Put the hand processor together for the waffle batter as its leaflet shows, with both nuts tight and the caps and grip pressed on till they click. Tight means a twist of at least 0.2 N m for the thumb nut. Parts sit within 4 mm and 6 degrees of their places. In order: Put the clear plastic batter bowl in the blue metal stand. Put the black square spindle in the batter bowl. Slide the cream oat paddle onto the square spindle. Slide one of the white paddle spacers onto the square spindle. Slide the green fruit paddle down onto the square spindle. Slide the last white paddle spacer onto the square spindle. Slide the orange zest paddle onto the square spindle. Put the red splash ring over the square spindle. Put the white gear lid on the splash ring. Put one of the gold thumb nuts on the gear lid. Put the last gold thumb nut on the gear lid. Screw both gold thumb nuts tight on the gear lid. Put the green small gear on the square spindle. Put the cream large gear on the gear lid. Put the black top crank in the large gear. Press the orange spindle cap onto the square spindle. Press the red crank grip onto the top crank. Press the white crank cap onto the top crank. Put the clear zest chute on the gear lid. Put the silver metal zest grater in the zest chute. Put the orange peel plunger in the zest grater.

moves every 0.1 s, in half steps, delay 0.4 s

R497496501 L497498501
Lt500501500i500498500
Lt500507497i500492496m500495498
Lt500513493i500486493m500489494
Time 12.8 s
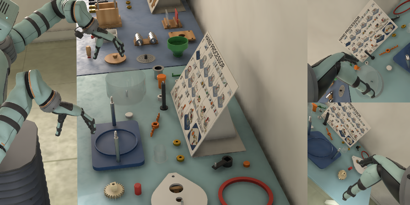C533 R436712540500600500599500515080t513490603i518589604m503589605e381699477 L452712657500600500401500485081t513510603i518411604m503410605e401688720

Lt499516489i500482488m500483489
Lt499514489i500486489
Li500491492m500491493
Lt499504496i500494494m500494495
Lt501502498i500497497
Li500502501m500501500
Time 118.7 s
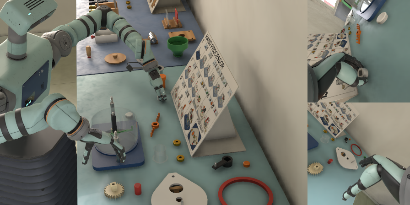C533 R459714510500600500599500511080t513490603i518589604m503589605e365686499 L499768671523597509464500593024t513481604i520444606m506444606e440712747

L499466502
L497444501t500489497
L497426498501502498500t500491498i499505499m500506498
L491408489501510498500
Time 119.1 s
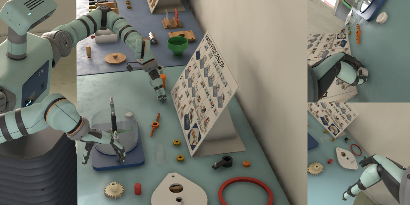C533 R459714510500600500599500511080t513490603i518589604m503589605e365686499 L499767671523597510464500593021t513478605i520444606m505445606e440711748

L482392476501520498500
L471390457502530497500t501489497i499505498
L460400437502538494500t501488497i499506498m500507498
L452416421502544494500t501487496
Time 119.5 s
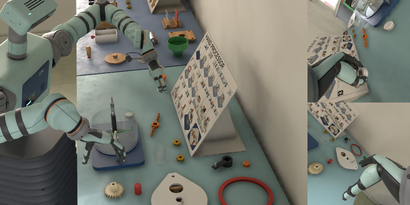C533 R459714510500600500599500511080t513490603i518589604m503589605e364686499 L498752670525596509467499594022t513479605i520444606m505445606e439702747

L445430410502548494500
L439446401500548493500t500487497
L435460396500548493500m500507497
L434472395500550493500
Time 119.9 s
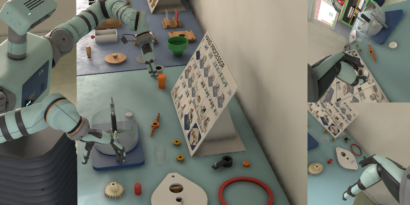C533 R459714510500600500599500511080t513490603i518589604m503589605e365686499 L491730656530595504493498600021t513479604i520444605m505445606e447702742

L434482395498550492500
L435492393497550493500
L435500393496552492500
L439510401494552494500
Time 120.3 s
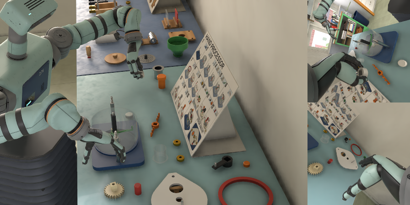C533 R459714510500600500599500511080t513490603i518589604m503589605e364686499 L477721633535593493530496595021t512479605i520444605m505445606e464706724

L447520414494548494500
L459526436493538496500
L472532462495526497500
L487526484497514498500
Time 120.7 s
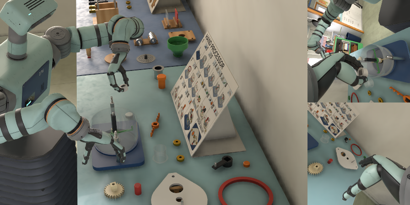C533 R459714510500600500599500511080t513490603i518589604m503589605e364686499 L464722609535591478564494576021t512479605i520444605m505445606e475710700

L495510497e498524489
L499500502
hold
hold
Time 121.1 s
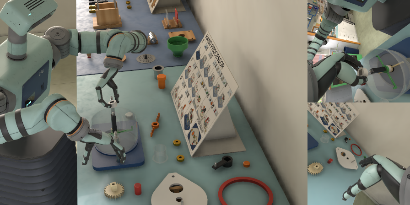C533 R459714510500600500599500511080t513490603i518589604m503589605e364686499 L457728599532590469578493562021t512479605i520444605m505445606e476715690

hold
hold
L501498503
hold
hold
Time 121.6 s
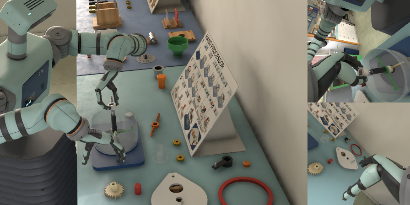C533 R459714510500600500599500511080t513490603i518589604m503589605e364686499 L457728598531589468579494561021t512479605i520444605m505445606e476718688

hold
L496502502499492502500
L495508504499484504500
L495510504498482506500
L493510503499484504500
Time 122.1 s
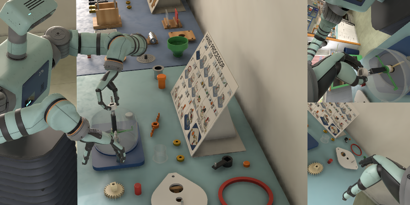C533 R459714510500600500599500511080t513490603i518589604m503589605e364686499 L458729598532589468579494561021t512479605i520444605m505445606e476718688

L493512503
L495512504
L497510505
L498506503
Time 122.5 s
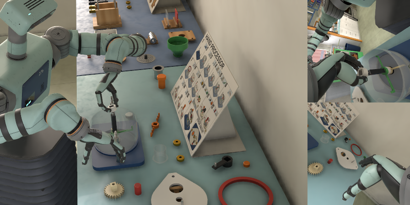C533 R459714510500600500599500511080t513490603i518589604m503589605e364686499 L457731599532590472571497571021t512479605i520444605m505445606e476719690

L502502501
L503500499
L504498498
L504496498499500502500
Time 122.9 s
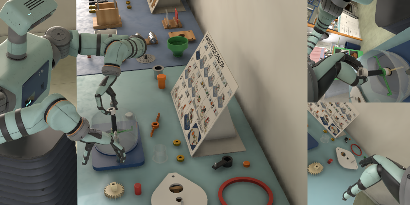C533 R459714510500600500599500511080t513490603i518589604m503589605e364686499 L456734599532590472570497571021t512479605i520444605m505445606e475721691

L504496498504500508500
L503498499511500512500
L503500499513498516500
L500500500513498516500
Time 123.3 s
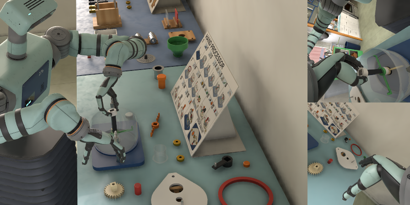C533 R459714510500600500599500511080t513490603i518589604m503589605e364686499 L458734598532591472570497571021t512479605i520444605m505445606e475721690

L499500502510500514500
L499502504508500510500
hold
L499498502
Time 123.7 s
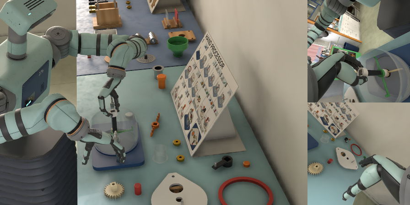C533 R459714510500600500599500511080t513490603i518589604m503589605e364686499 L458735597521596481570499571021t512479605i520444605m505445606e476719687

hold
hold
L499504502500512500500
L501514503499524502500
L499528504499522502500
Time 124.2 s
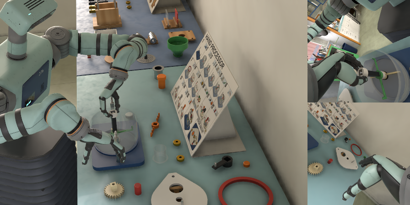C533 R459714510500600500599500511080t513490603i518589604m503589605e364686499 L458736598517597484570499571021t512479605i520444605m505445606e476718687

L499540504500516500500
L501544503
L499542502
L498532503
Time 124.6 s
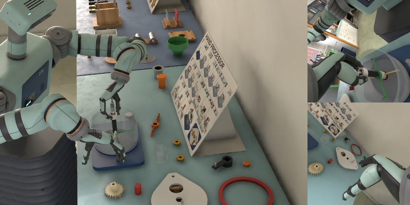C533 R459714510500600500599500511080t513490603i518589604m503589605e364686499 L458739598514597482579500562021t512479605i520444605m505445606e476722686

L498520503
L499514502
L499510502
L498506503
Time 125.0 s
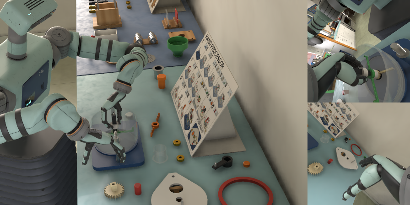C533 R459714510500600500599500511080t513490603i518589604m503589605e364686499 L458748598513597482581500559021t512479605i520444605m505445606e474727686

Lt500489497i500505499m500506498
L501496503t500491498i500504499m500505498
hold
hold
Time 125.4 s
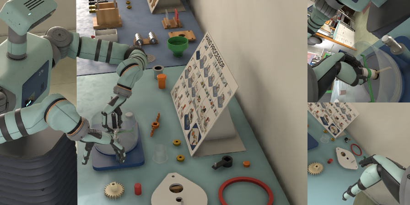C533 R459714510500600500599500511080t513490603i518589604m503589605e364686499 L458752598513597482581500559021t512479605i520444605m505445606e474730686

hold
Lt500493499i499503500m500504499
Lt500498500i500501500m500501500
Lt500501500i500499500m500499500
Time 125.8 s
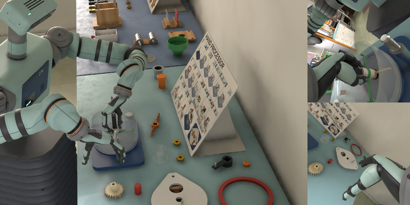C533 R459714510500600500599500511080t513490603i518589604m503589605e364686499 L458752598513597482581500559022t512479605i520444605m505445606e474730686

Lt500501500m500499500
Lt500502500i500498500m500498500
Lt500502500i500497500m500498500
Lt500505500i500494500m500493500
Lt500506500i500493500m500492500
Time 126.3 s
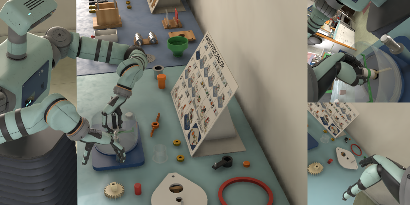C533 R459714510500600500599500511080t513490603i518589604m503589605e364686499 L458752598513597482581500559025t512481605i520443605m506443606e474730686

Lm500494499
hold
hold
hold
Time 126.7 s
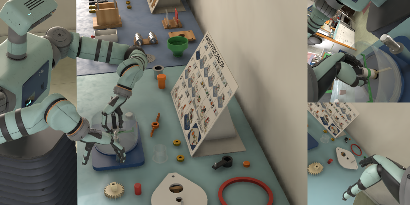C533 R459714510500600500599500511080t513490603i518589604m503589605e364686499 L458752598513597482581500559035t512485605i520437606m506437606e474730686

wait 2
L498496503
L498484503
L499468502
L499452502
L499440502
L499434502
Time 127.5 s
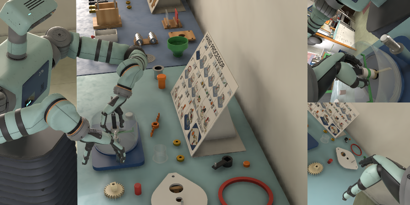C533 R459714510500600500599500511080t513490603i518589604m503589605e364686499 L458751598513597482581500559040t512487605i521435606m506434605e474729686

L498434503
L498444503
L499458502
L499476502
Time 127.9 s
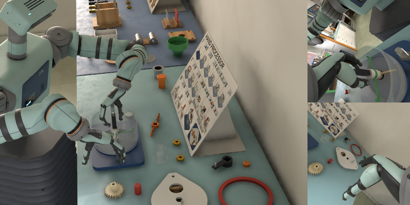C533 R459714510500600500599500511080t513490603i518589604m503589605e364686499 L458740598514597482581500559040t512487605i521435606m506434605e476720685

hold
hold
hold
L504482505502492501500t501503500i499497500m500497500
